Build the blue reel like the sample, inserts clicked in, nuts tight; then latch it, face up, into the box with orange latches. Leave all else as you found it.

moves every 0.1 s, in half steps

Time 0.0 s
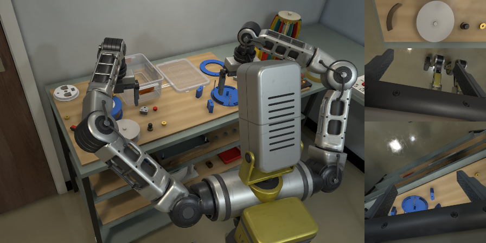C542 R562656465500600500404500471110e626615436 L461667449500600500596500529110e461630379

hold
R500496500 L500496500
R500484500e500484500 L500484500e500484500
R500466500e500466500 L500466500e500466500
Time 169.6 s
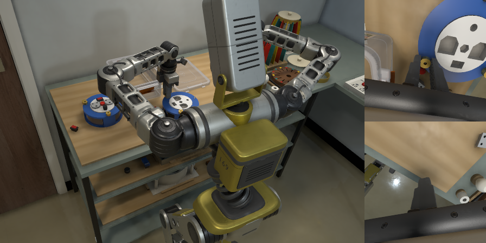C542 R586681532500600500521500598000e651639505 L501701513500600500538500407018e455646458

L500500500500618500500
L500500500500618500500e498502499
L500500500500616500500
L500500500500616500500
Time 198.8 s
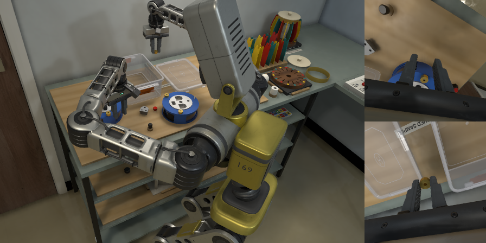C542 R485683574500600500408500460019e544637535 L457694469500600500428500431030e448644397

R537506452500482500500
R545508439499476502500
R556510427499470502500
R567510413498464499500
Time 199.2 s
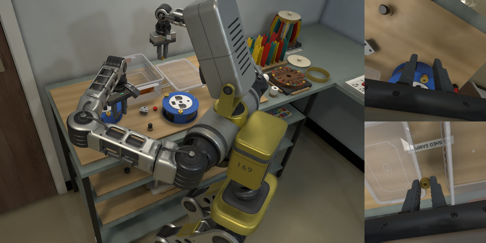C542 R495685562500600501416500446019e563637541 L458694469500600500428500431030e448644397

R576514399498460499500
R581514393498458499500
R582516391498458499500e584514499
R582516391498456499500e575514494
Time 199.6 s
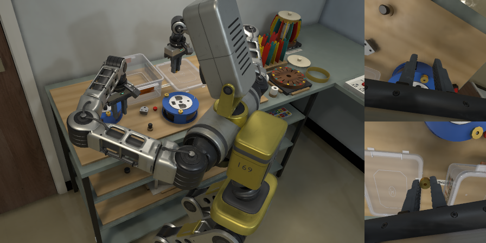C542 R511688540499600501436500423019e583641542 L458694469500600500428500431030e448644397

R581516393498456499500e564516491
R576514399498460499500
R565512411497464497500
R548510436497474497500
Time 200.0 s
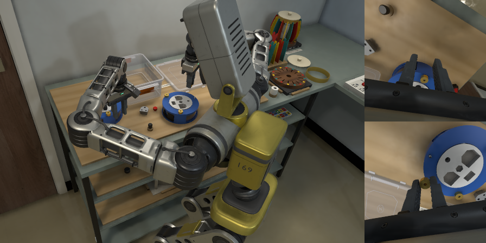C542 R528692517500600500464500407019e597645540 L458694468500600500428500431030e448645397

R529506462498484499500
R514502483
hold
hold
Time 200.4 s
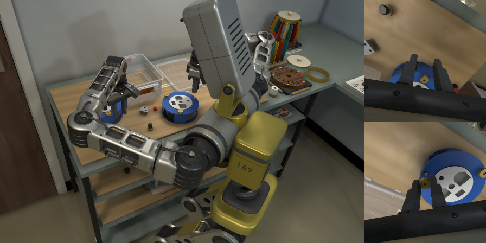C542 R531692514500600500468500405019e598645540 L458694469500600500428500431030e448645397

hold
hold
R501510498
R503518497500502500500
R503522497
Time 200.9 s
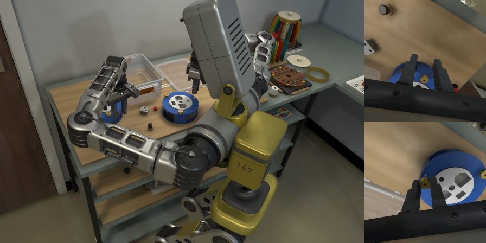C542 R531694514500600500467500405019e598646540 L458694469500600500428500431030e448645397

R501522498500502500500
R500514500
hold
R500500500
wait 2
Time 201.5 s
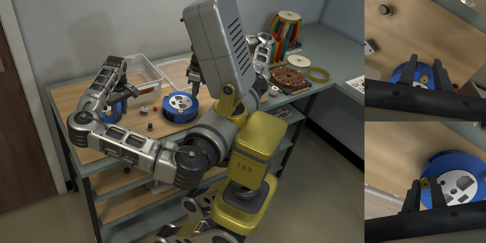C542 R532697513500600500466500406019e599647540 L458694469500600500428500431030e448645397

R500504500
R500508500
R500512500
R500512500
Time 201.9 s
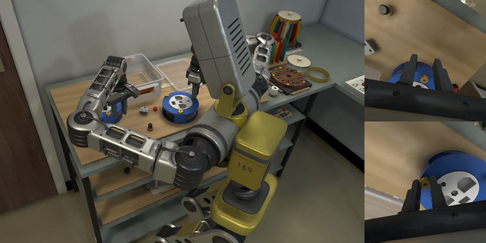C542 R531699513500600500466500406019e599647540 L458694469500600500428500431030e448645397

R500510500
R500510500
R500510500
R500510500
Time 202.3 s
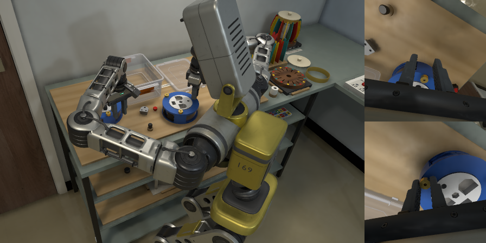C542 R531701513500600500466500406018e599648540 L458694468500600500428500431030e448644397

R500500500
hold
hold
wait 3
R500502500500528500500
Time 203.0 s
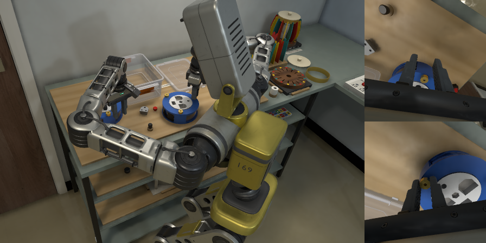C542 R531701513500600500466500406018e599648540 L458694469500600500428500431030e448645397

R500502500500560500500
R500502500500588500500
R500502500500606500500
R500502500500616500500
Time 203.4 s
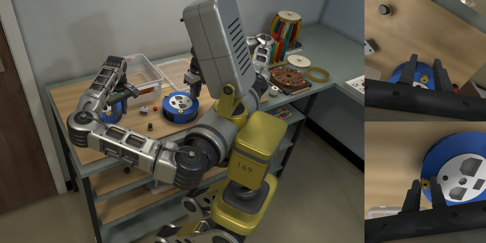C542 R531701513500600500420500440018e599648540 L458694469500600500428500431030e448645397

R500502500500618500500
R500502500500616500500e498496499
R500502500500616500500
R500502500500618500500
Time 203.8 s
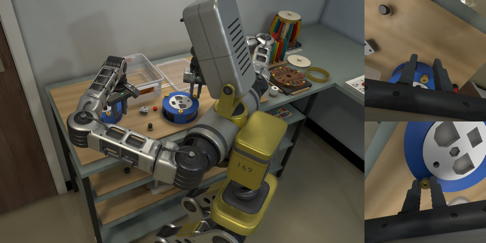C542 R531701513500600500402500521018e599648540 L458694468500600500428500431030e448645397

R500502500500618500500
R500502500500616500500
R500502500500616500500e498494499
R500502500500618500500
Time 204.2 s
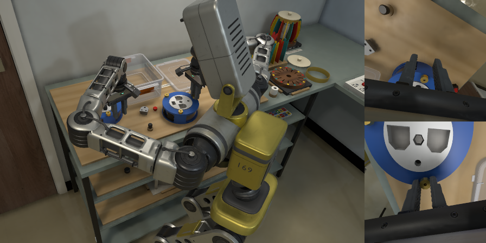C542 R531701513500600500452500588018e598648540 L458694469500600500428500431030e448644397

R500502500500618500500
R500502500500616500500
R500502500500616500500
R500502500500616500500
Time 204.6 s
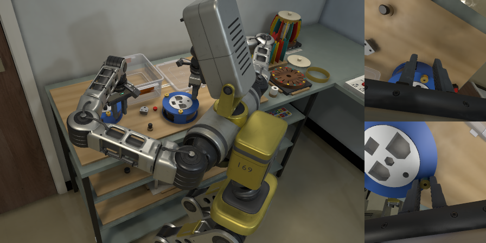C542 R531701513500600500535500594018e598648540 L458694469500600500428500431030e448644397

R500502500500616500500e498496499
R500502500500616500500
R500502500501616498500
R500502500501616498500
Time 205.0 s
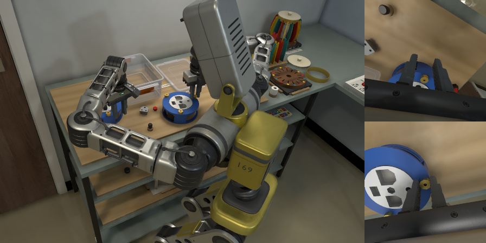C542 R531701513500600500594500535018e598647540 L458694469500600500428500431030e448644397

R500502500500616500500
R500502500500618500500e498498499
R500502500500614500500
R500502500500598500500
